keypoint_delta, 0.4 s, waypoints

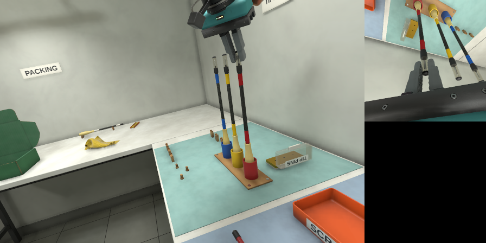R 141 2 495, 28 89 35, -78 0 63, 12. Base. Camera 1092, -6 28 96, 98 20 0

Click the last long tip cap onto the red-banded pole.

R502500502489501507507500492 B500500500
